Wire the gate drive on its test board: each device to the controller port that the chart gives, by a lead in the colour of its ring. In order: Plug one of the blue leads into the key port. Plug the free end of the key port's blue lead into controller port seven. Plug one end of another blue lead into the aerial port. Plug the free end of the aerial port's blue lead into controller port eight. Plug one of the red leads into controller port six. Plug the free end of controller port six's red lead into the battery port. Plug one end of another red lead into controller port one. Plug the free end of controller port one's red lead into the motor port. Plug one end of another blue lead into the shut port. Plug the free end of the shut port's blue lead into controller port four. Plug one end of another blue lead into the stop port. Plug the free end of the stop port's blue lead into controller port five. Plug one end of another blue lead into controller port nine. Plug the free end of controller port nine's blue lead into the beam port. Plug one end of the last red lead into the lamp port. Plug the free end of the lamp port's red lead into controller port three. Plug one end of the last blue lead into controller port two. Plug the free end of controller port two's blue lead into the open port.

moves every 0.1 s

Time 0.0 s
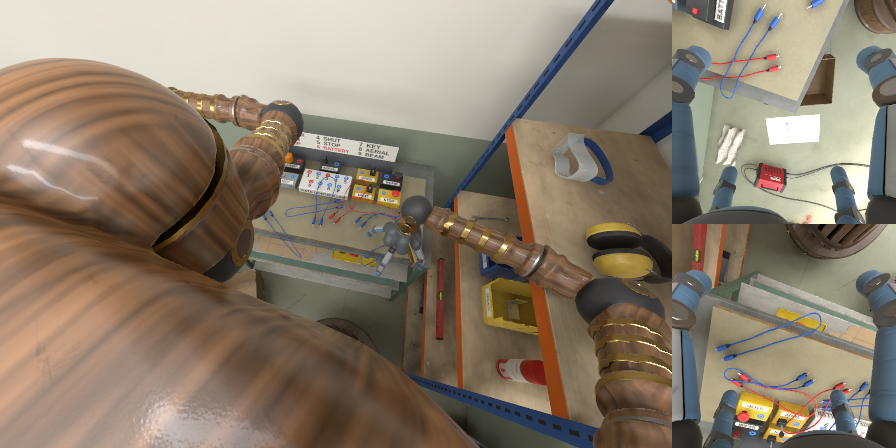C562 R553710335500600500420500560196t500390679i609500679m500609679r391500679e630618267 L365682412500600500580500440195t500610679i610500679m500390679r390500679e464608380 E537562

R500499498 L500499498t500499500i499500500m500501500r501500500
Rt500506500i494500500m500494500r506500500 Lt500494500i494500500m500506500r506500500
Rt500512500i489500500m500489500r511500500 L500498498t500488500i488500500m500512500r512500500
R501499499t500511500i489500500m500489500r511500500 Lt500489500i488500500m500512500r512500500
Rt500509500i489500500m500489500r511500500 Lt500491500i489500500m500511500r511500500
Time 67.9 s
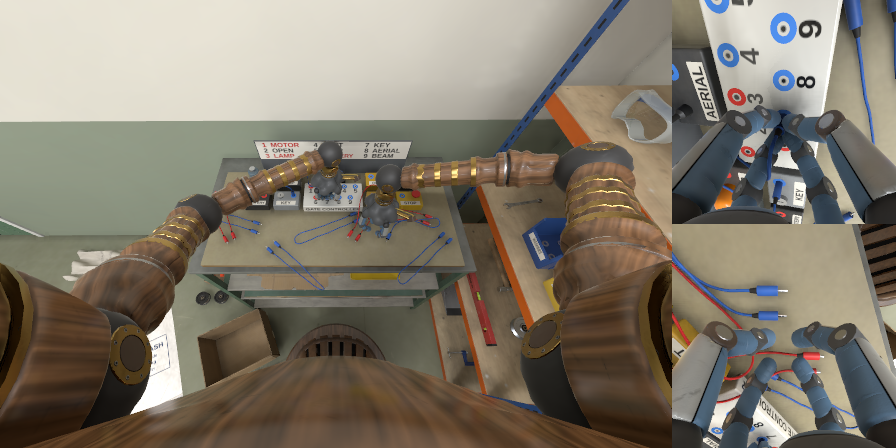C560 R538708364500600500404500473035t500473679i526500679m500527679r473500679e625591330 L489709404493598517570517431004t500511678i517499681m496488679r492501676e411631329 E500560

R513523491 Lt500522501i518501497m504476500r472499502
R511528491e501514494 Lt500528503i523501499m504472502r468498504
R505527494 L500496498t500523503i524500502m502472504r472499505
R502518497 L499493498t500509501i511500502m500488502r488500502
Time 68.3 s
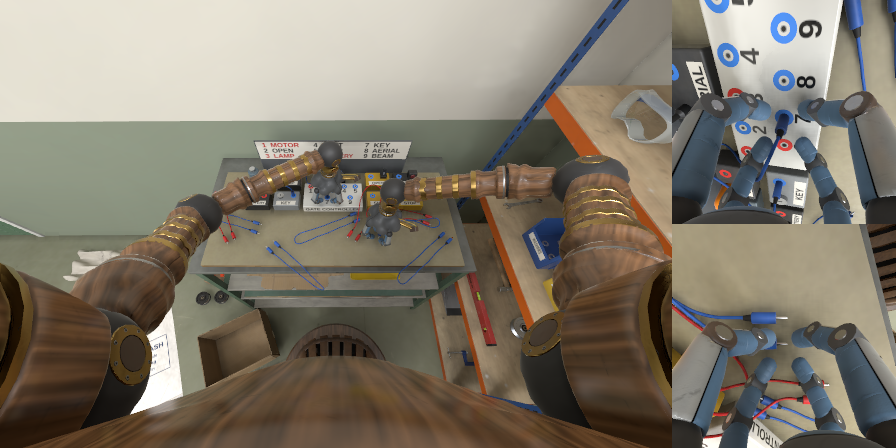C560 R543719362500600500403500474035t500473679i526500679m500527679r473500679e627597327 L489709404493598517570517431055t500538679i537500678m500463678r463500678e411631329 E500560

R500509499 L499486497t500501500i502500501m500498501r498500501
L501467494499503498500m500502500
Rm500500499 L501450491496509496500t500499500e487483508
Ri501501500 L496449490492520491500e476480506
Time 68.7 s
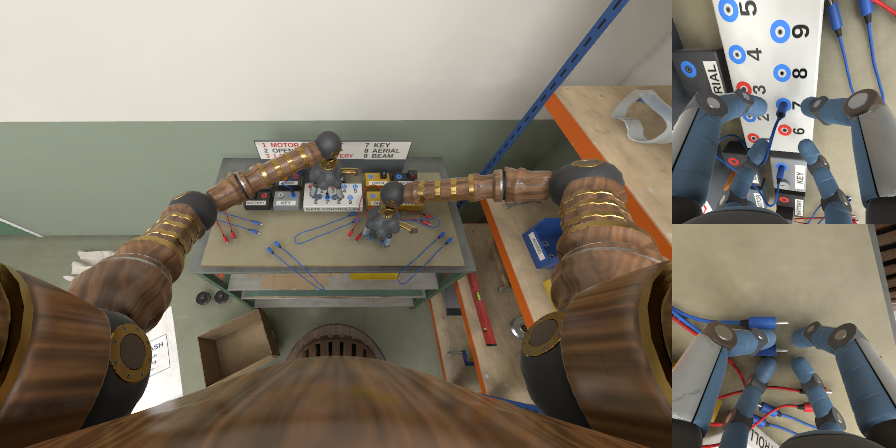C560 R543721362500600500403500474034t500473679i526500679m500527679r473500679e626598326 L490696402497599515566514426059t500539679i539500679m500461679r461500679e408627330 E500560

L490458490488531485500e469481501
Rr500500499 L480473489489535481500e464487493
L473484487491534479500e465496485
Ri501500500m500500501r500499500 L471491485494533478500e466496484
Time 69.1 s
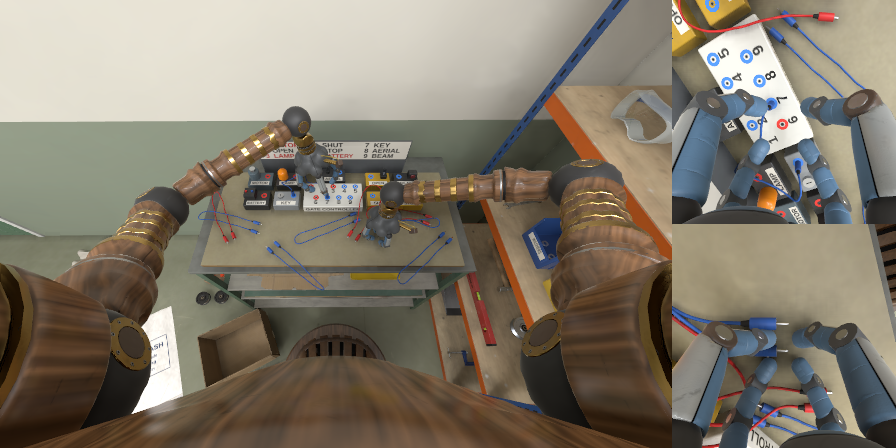C560 R543721362500600500403500474034t500474679i526500679m500527678r474500678e626599326 L484683397524597496524490403059t500539679i539500679m500461679r461500679e392623327 E500560

R499501498 L471493485496531477500e467490487
L470493486498529476500e474496486
L468493484500529474500e482509480
L467493482502527473500
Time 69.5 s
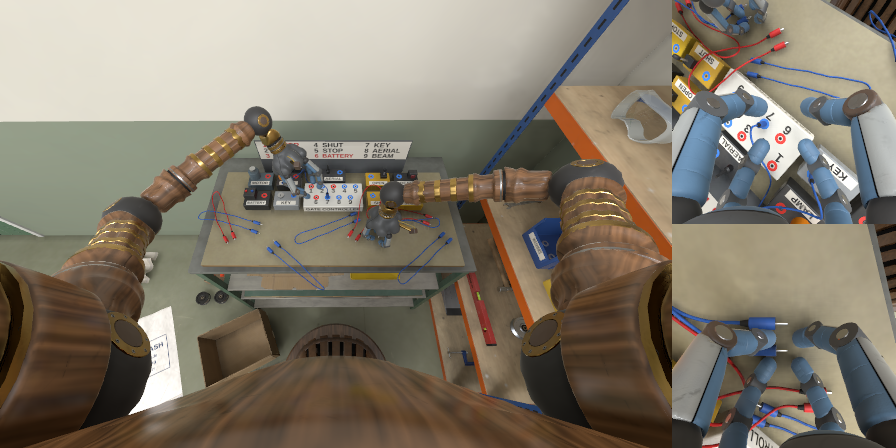C560 R543721362500600501403500474033t500473679i527500679m500526679r473500679e627598326 L474679391547586479480487403059t500539679i539500679m500461679r461500679e380622318 E500560

L472493484503520479500
Rr500501500 L479495487502513486500
R500501499m500501500 L489497492501506493500
Rm500502500
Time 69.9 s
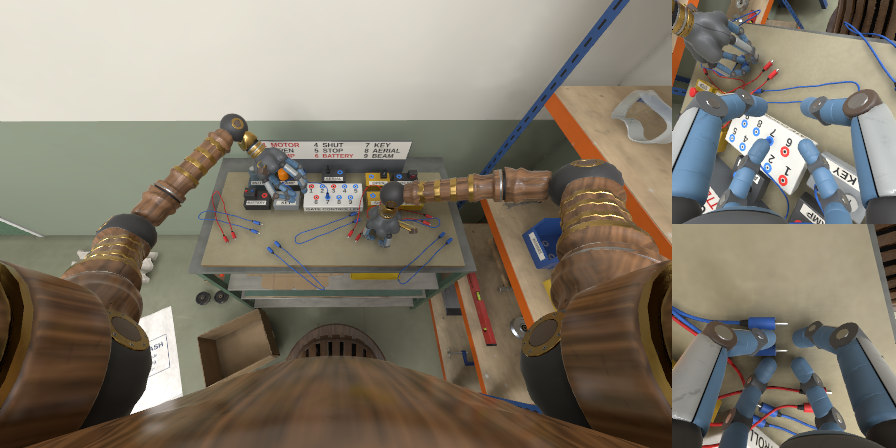C560 R543721362500600501403500474033t500473679i527500679m500526679r473500679e627598326 L464676385563571468453501412059t500539679i539500679m500461679r461500679e377627312 E500560

hold
hold
Rm500500501
hold
Rt500504500i496500500m500496500r505500500
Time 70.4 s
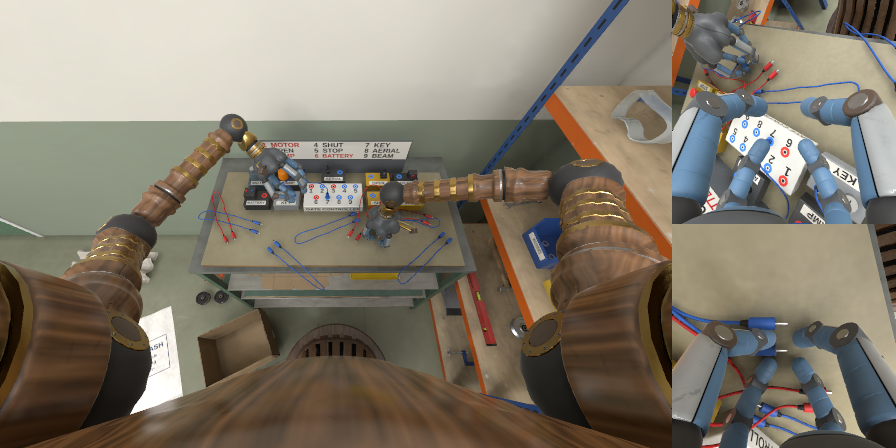C560 R543721362500600500403500474034t500473679i527500679m500527679r473500679e627598327 L464677384563571467453501412059t500539679i539500679m500461679r461500679e377627312 E500560

R500500499t500510500i490500500m500491500r510500500
Rt500502499i497500499m500497499r503500499
Rt500506497i491500496m500490496r509500496 L500499499
Rt500508495i488500493m500487493r513499493
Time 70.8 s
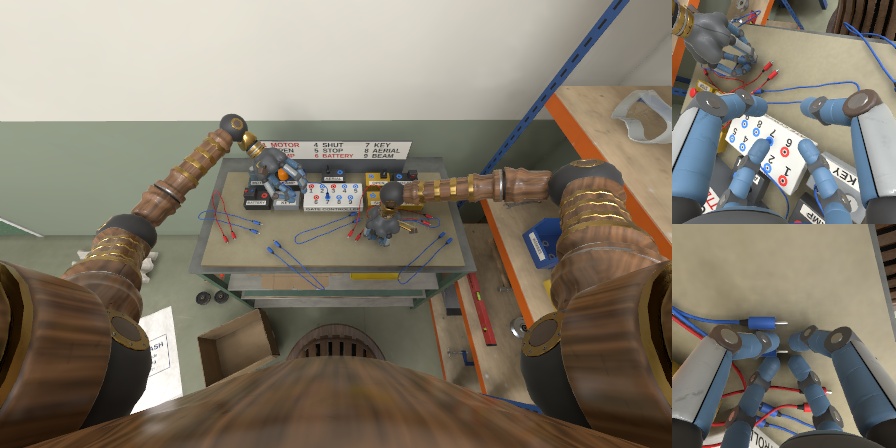C560 R543721362500600500403500474022t500479678i520500677m500520678r479501678e627599326 L464677384562571467453500412059t500539679i539500679m500461679r461500679e377627312 E500560

Rt500509496i488500494m500487494
Rr510497495
Rr509494495
Rt500506497i499500500
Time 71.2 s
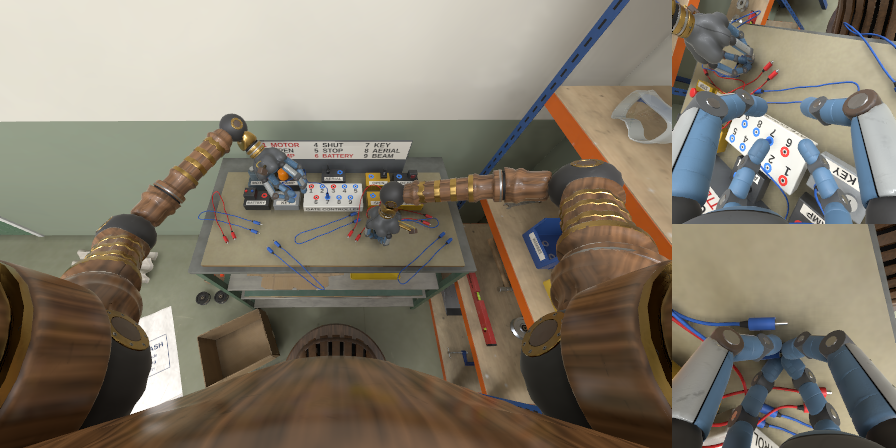C560 R543721362500600500403500474007t500483677i510500672m500509673r483504677e627599326 L464676384563571467453500412059t500539679i539500679m500461679r461500679e377627311 E500560

R500497499r510493495
R500493499i498501500
R500481499501497501500
R499462499503490504500
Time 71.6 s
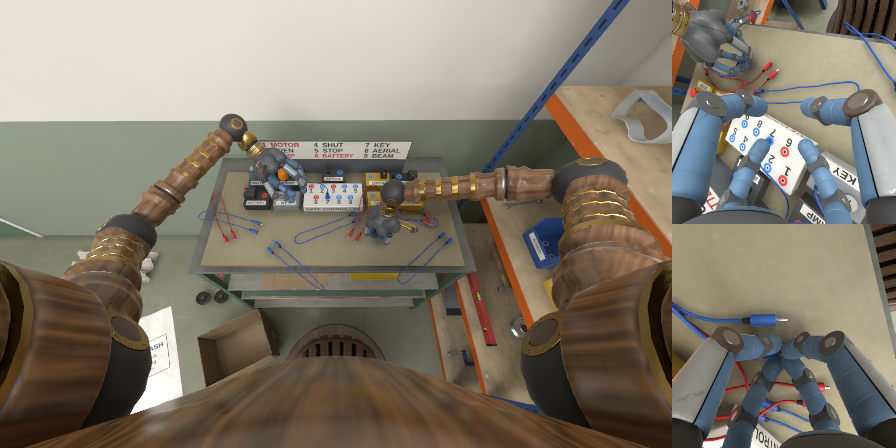C560 R543717361499600501404500472007t500482677i510500673m500509673r483503677e628596326 L464676384563571467453500412059t500539679i539500679m500461679r461500679e377627311 E500560

R491449500505481508500m500497498r510492495
R478448502509471511500e514465498
R465458505513464513500e506474501
R454474508516461513500e499488504
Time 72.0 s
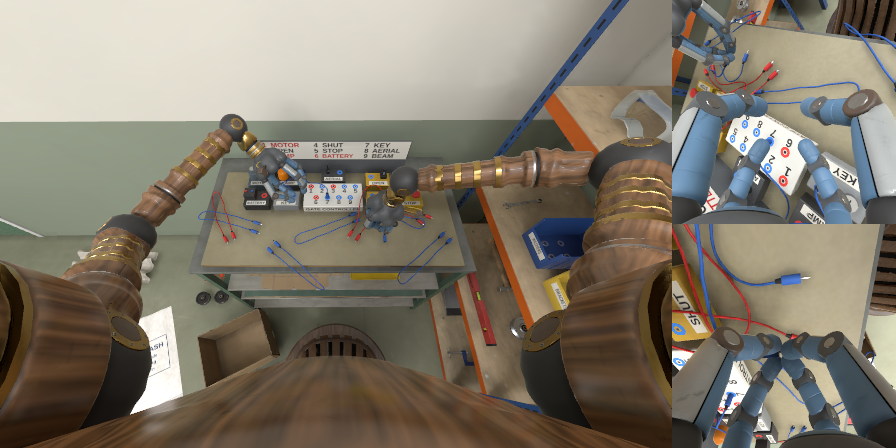C560 R533697364482598511423493436007t500482677i509499673m500509673r483503677e634583325 L463676384563571467453500412059t500539679i539500679m500461679r461500679e376627312 E500560

R449489509519461512500i499502499m500496498r510491494e491500508
R447497510522462511500
R446500510525464510500
R445501509527465509500t500507497m500498499
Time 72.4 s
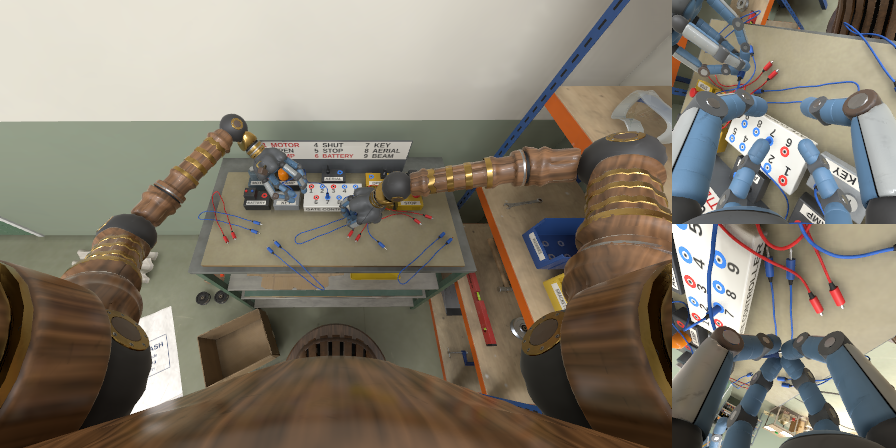C560 R510694369458588523470511405007t500482677i509500673m500508673r483502677e630585328 L464677384563571467453500412059t500539679i539500679m500461679r461500679e377627311 E500560

R444501509528468507500
R444501509526473506500
R452502508521480504500
R467501505514489503500
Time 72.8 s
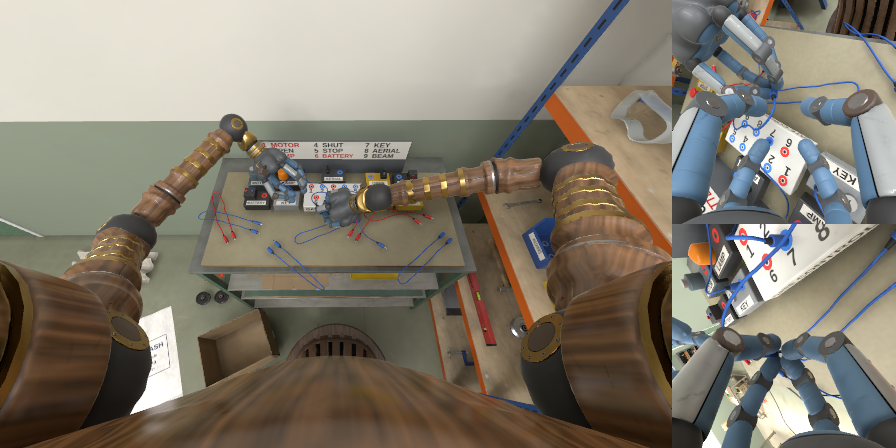C560 R486694373440574531508544411007t500482678i509500673m500509673r482502677e620595333 L464677384562571467453500412059t500539679i539500679m500461679r461500679e377627311 E500560

R481500502508495502500
R493500500
hold
hold
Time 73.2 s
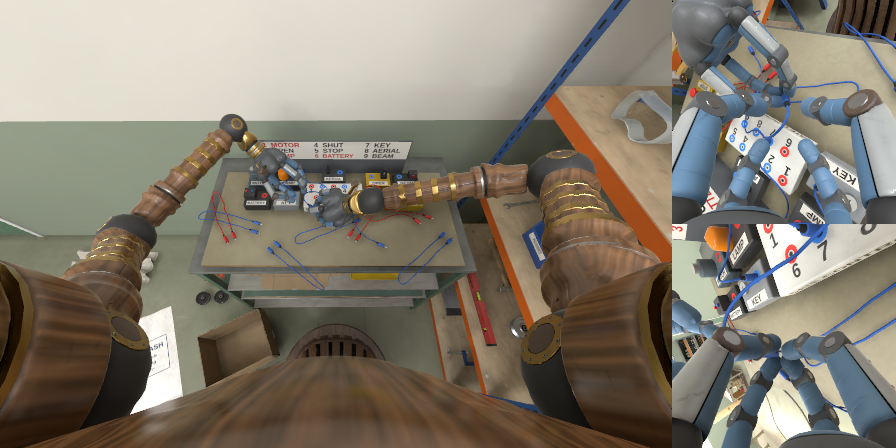C560 R481694374438571533511550414007t500482678i509500673m500509673r482502677e618599333 L464677384563571467453500412059t500539679i539500679m500461679r461500679e377627311 E500560

hold
hold
Rt499508496i498501499m500497498r510491495 L503503497
L507508493
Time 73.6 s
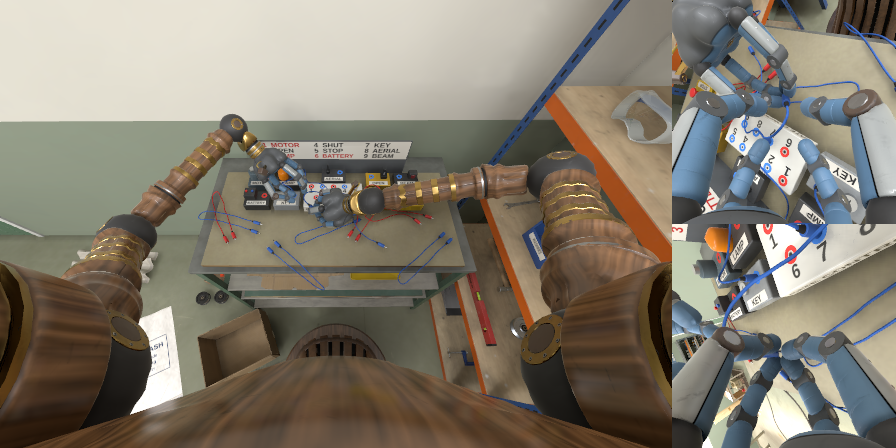C560 R482694374438571534511550414007t500482678i509500673m499509673r482502677e618599333 L464677384563571467453500412059t500539679i539500679m500461679r461500679e377628311 E500560

L513516488501498499500
R500499499 L518522486503497498500e505517487
L521524486e507516489
L519521488501499500500e509513494
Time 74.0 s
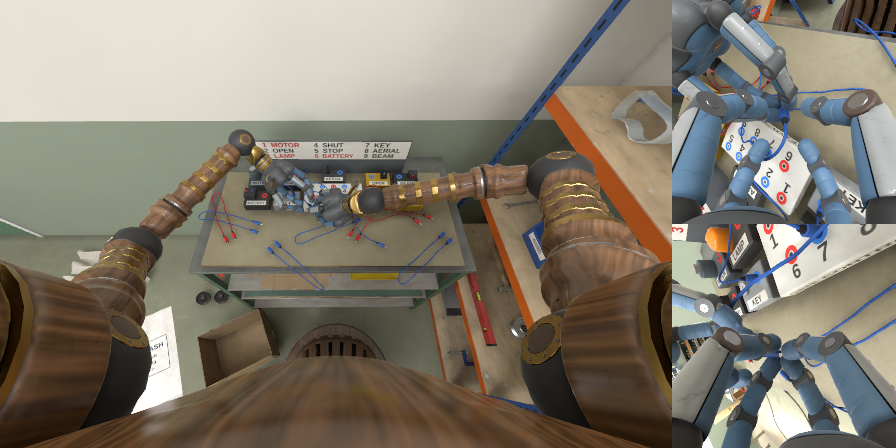C560 R481694374438571534511550414007t500482678i509500673m499508673r482501678e618599333 L470685380565570471456503410059t500539679i539500679m500461679r461500679e379634306 E500560

Rt499507496i499500499 L514514492501499500500e507509498
L507506496
L502502498
hold
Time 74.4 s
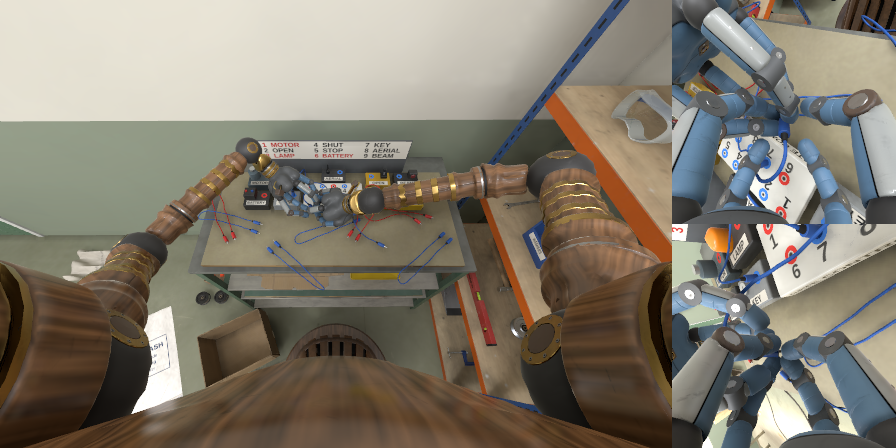C560 R481694374438571534511550414007t500482678i509500672m499508673r482501678e618599333 L475690377565571472457504410059t500539679i539500679m500461679r461500679e380637304 E500560

hold
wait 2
Rt499508496m500496497r511492494
L501498499
Rt499507496
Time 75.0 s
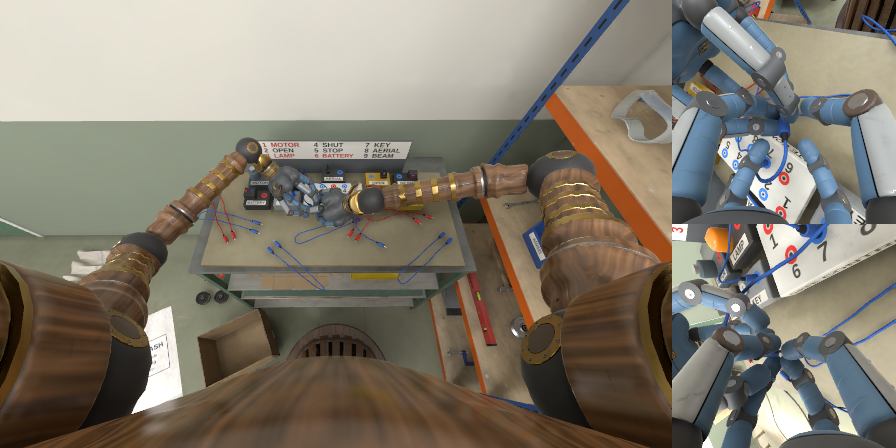C560 R481694374438571534511550414007t500482678i509500672m499508673r482501678e618599333 L475690378565571472457504410059t500539679i539500679m500461679r461500679e380637305 E500560

Rt499507496i500499500 L501499498
Rt499507496
Rt499508496
Rt499508496 Li489500501r512500500
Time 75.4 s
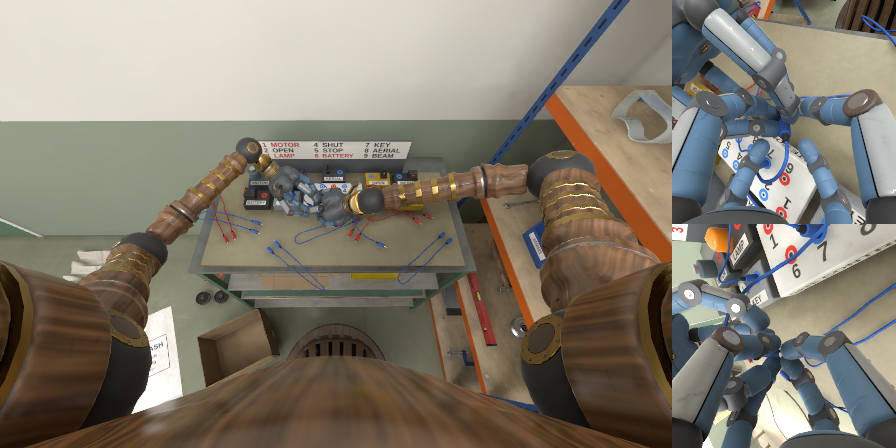C560 R481694374438571534511550414007t500481678i509499672m499508672r482501678e618599333 L475690377565571472457504410059t500539679i539500679m500461679r461500679e380637304 E500560

Rt499507496i500501500m499496497 Lr511500501
Rt499507496 Li489500501r511500501
Rt499508496 Li489500500r511500500
Rt499508496 Li489500500r511500500
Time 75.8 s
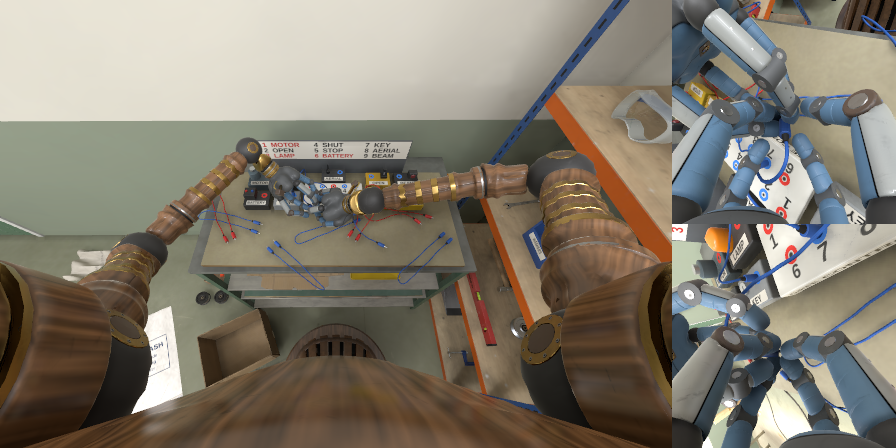C560 R481694374438571534511550414007t500481678i509499672m499508672r482501678e618599333 L475690377565571472457504410059t500539679i527500681m500461679r473500681e380637304 E500560

Rt498507496 Li489500500r511500500
Rt498507496 Li489500498r511500498
Rt498507496
Rt498507496r510492494 Lr506500498
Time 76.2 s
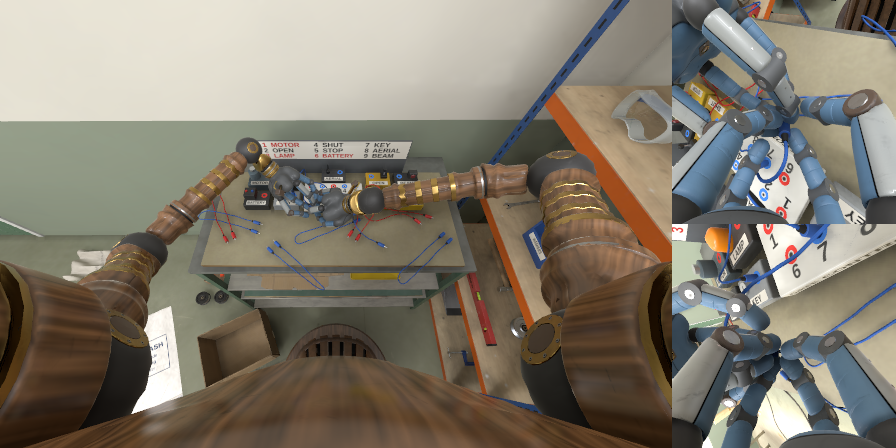C560 R481694374438571534511550414007t500482678i509499672m499508672r482501678e618599333 L475690377565571472457504410059t500539679i515500680m500461679r484500680e380637304 E500560

Rt498507497r510492495 L501499499i496500499r509500496
Rt498507497 Li494500498r512501495
Rt498506497 Li491500496r514501493
Rt498506497 Li489500495r516500491
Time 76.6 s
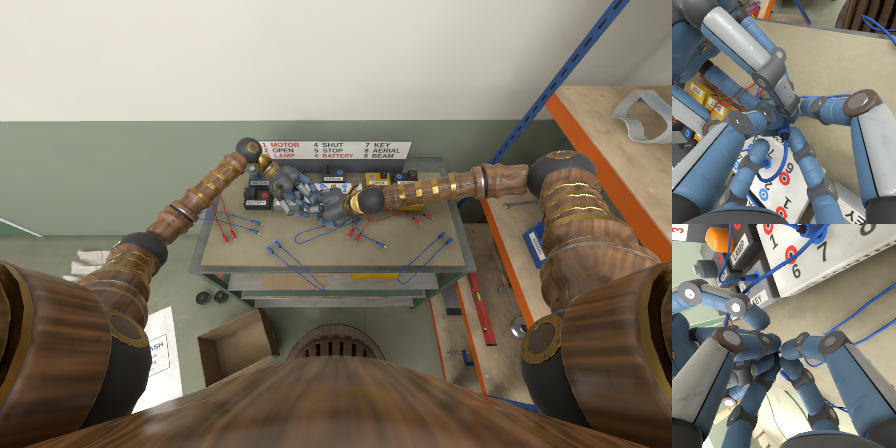C560 R481694374438571534511550414007t500482678i509499672m499508672r482501678e618599333 L475690378565571472457504410058t500539679i515500680m500461679r486500681e380637305 E500560

Rt499505498m500497498r507496497 Li488499493r517500489
Rt500502499m500499499r503498499 Li486499492r518500489
Rt500499500i501500500m500501500r499500500
Ri501500500m500501500
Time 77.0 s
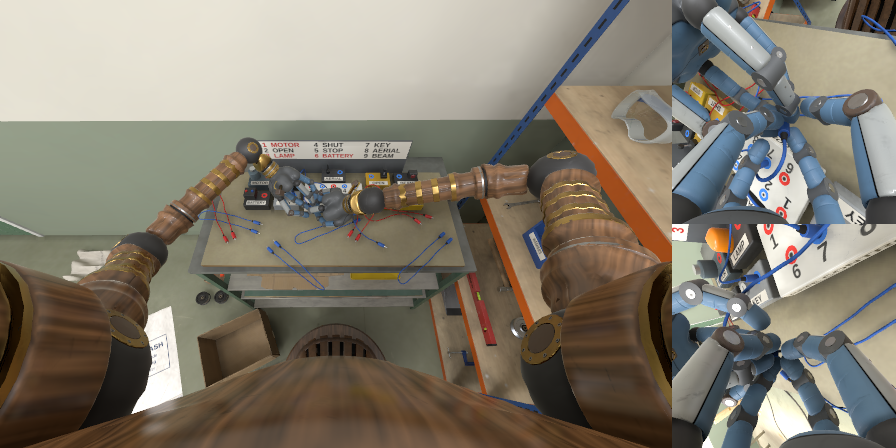C560 R481694374438570534511550414009t500481678i510499673m498509673r482502678e618599333 L475690378565571472457504410058t500539679i514500680m500461679r486500680e380637305 E500560

Rt500498500i502500500m500502500r498499500
Rt500497500i503500500m501503500r498499500
Rt500494500i506500501m501507501r494499500
Rt500494500i509501503m501510503r493498500
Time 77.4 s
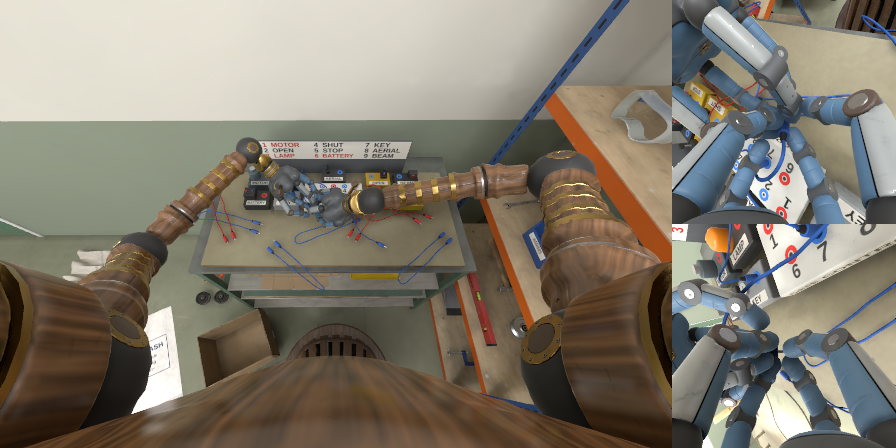C560 R481694374438571534511550414016t500477678i514499673m499513673r479502678e618599333 L475690378565571472457504410058t500539679i514500680m500461679r486500680e380637305 E500560

Rt500495501i510501505m501511505r494498501
Rt500498500i509501504m501509504
Ri506500503m501506503
R502500498m500504501r498500501
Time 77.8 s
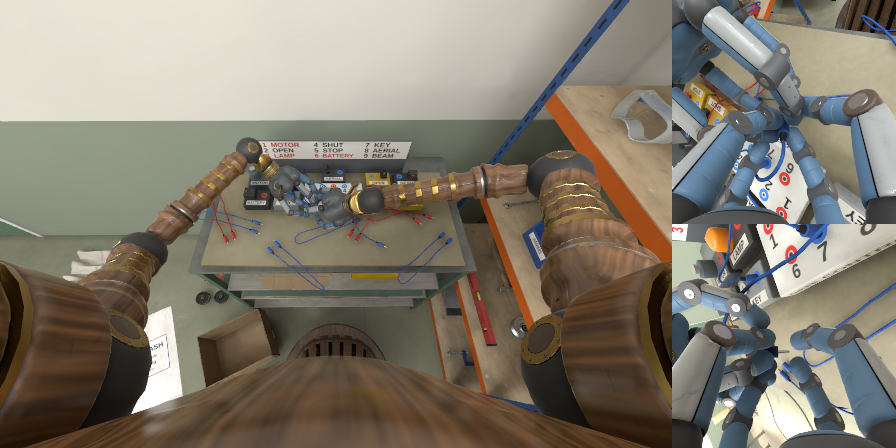C560 R481694374438571534511550414031t500473678i524500678m500524678r474500678e618599333 L475690377565571472457504410059t500539679i514500680m500461679r486500680e380637305 E500560

R503500497i502500501m500503501r498500501
R508497494t500500501r498500501
R513494491
R512488485
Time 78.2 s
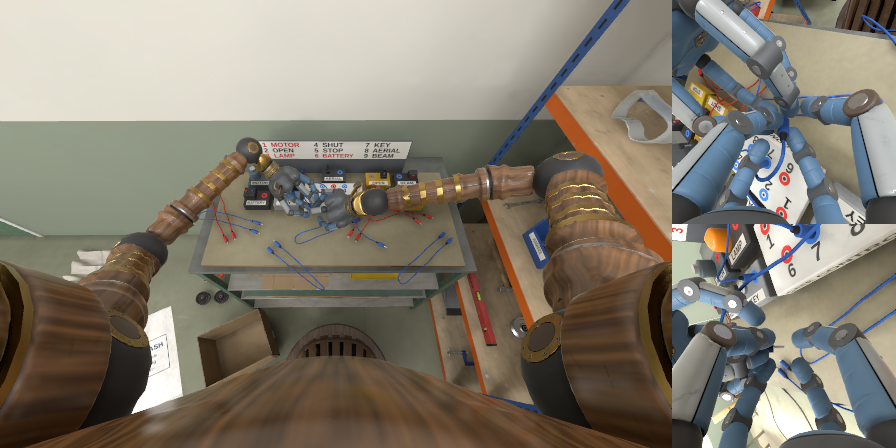C560 R485693372438571534511550414034t500473679i526500678m500526678r472500679e621598331 L475690377565571472457504410059t500539679i514500680m500461679r486500680e380637304 E500560

R507484479r501500500
R504482476e510497493
R503483478e510497493
R502489486
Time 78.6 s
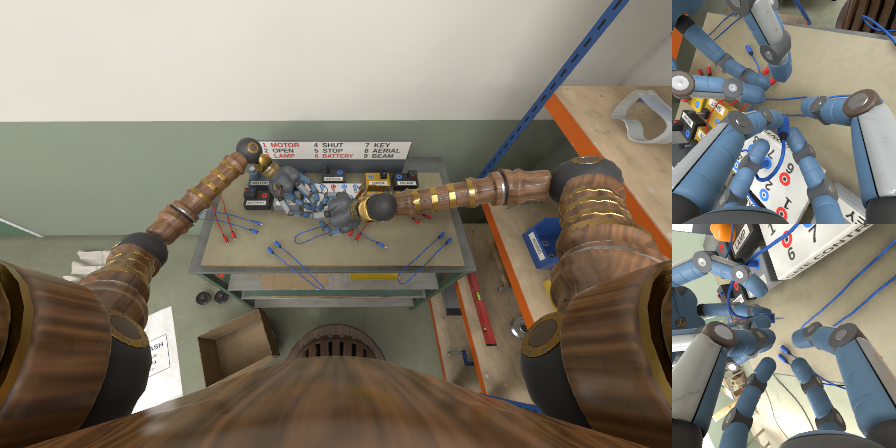C560 R487686364438571534511551414034t500473679i526500678m500526678r473500679e627597327 L475690378565571472457504410059t500539679i514500680m500461679r486500680e380637305 E500560

hold
hold
hold
Lt500486500i497500498m500511501r502500499
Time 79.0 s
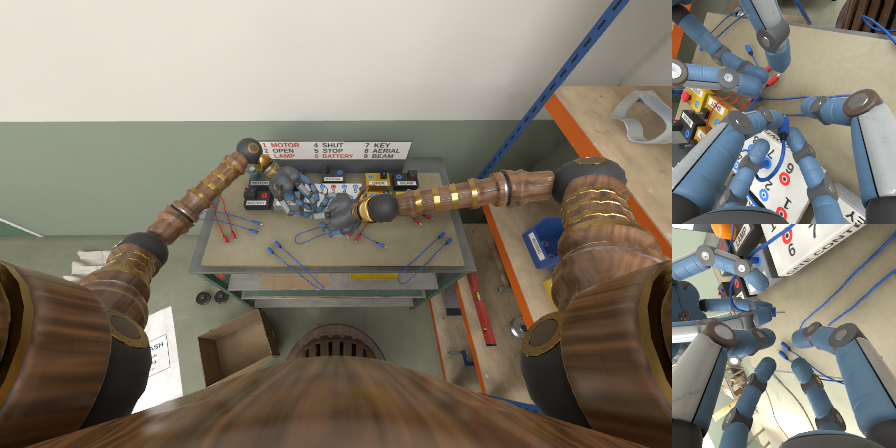C560 R487685363438571534511550414034t500473679i526500678m500527678r473500679e627597327 L475690378565571472457504410059t500539679i514500680m500461679r486500680e380637305 E500560

Lt500486503i495500497r503500498
Lt500486503i493500496m500511501r504499498
Lt500483498i490500494m500511500r507499496
Lt500486497i488500494m500511500r510499496
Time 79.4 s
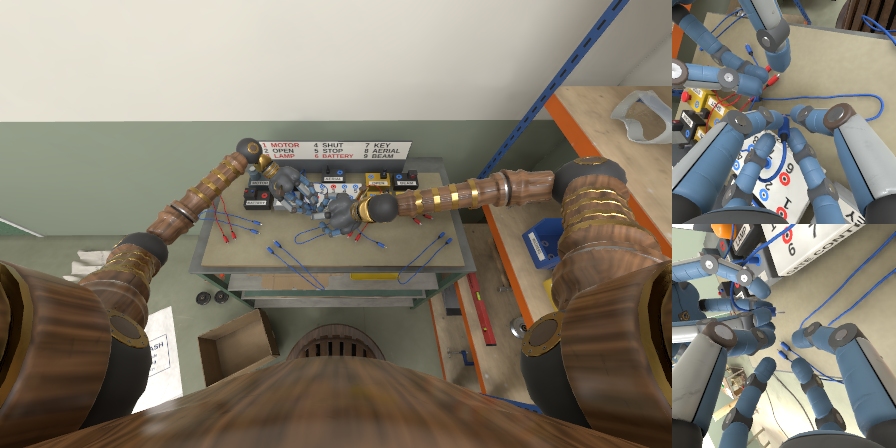C560 R487685363438571534511550414034t500473679i526500678m500527678r473500679e627597327 L475690378565571472457504410028t500521682i514500679m500473681r485500680e380637305 E500560

Li487501493m500511499r512500494
Li486501493m500511498r514501493
hold
hold
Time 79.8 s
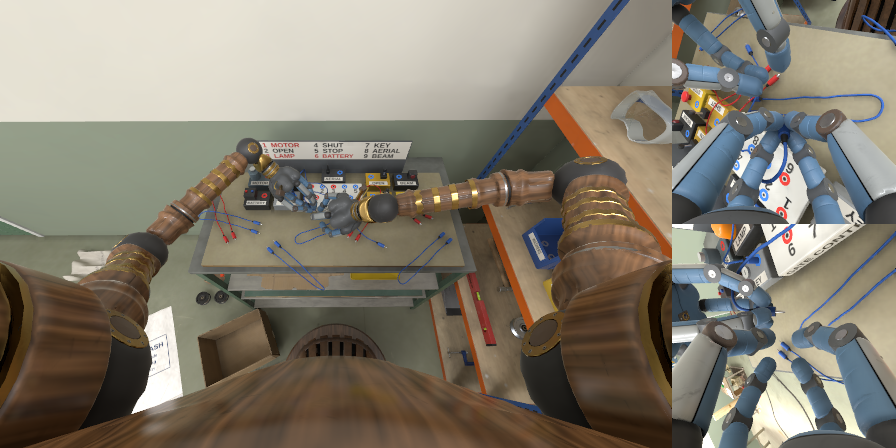C560 R487685363438571534511550414034t500473679i526500678m500527678r473500679e627597327 L475690378565571472457504410011t500514680i513500679m500484680r485499680e380637305 E500560

Lt500497498i498500499m499506498r504501497
Lt500495497m499509497r506501496
Lt500493496i496500498m499512496r509502495
Lt500491495i494500497m499514494r512501494
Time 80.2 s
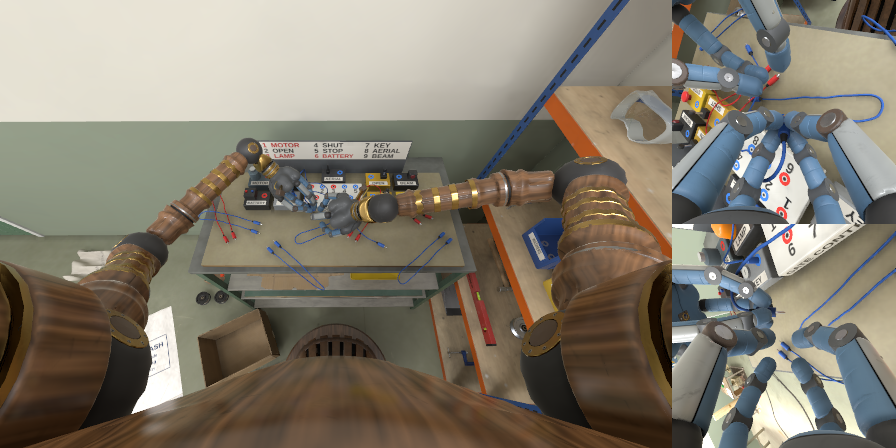C560 R487685363438571534511550414034t500473679i526500678m500527678r473500679e627597327 L475690378565571472457504410009t500514680i514500680m500485681r485500680e380637305 E500560

Lt500497499i495500498m500506497r505500498
Lt500488493i483500490m500518489r517499490
Lt500480488i472500482m500529480r528499482
Lt500476484i467499476m500535475r534499476
